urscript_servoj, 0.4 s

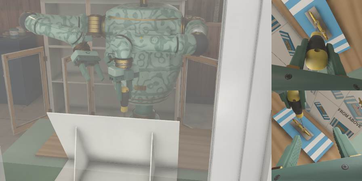R joints 113 65 -112 139 -135 47 -161, 435 -141 291, 55 52 -65, 79 -58 20, 60. L joints 93 7 -85 80 125 -115 -25, 481 -14 237, 0 0 -100, -70 72 0, 33. Torso joints 376. Base. Camera 1629 221 681, -93 -15 -34, -16 99 0
servoj([1.9764, 1.1277, -1.9512, 2.4174, -2.3608, 0.8227, -2.8111]) # right
rq_move(116) # right
servoj([1.6262, 0.1258, -1.4887, 1.3970, 2.1857, -2.0106, -0.4336]) # left
rq_move(179) # left
set_torso([0.376])
set_base([0.000, 0.000, 0.0000])

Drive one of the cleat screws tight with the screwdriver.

servoj([1.7499, 0.1215, -1.6584, 1.3891, 2.2473, -1.8263, 0.3796]) # left
rq_move(202) # left
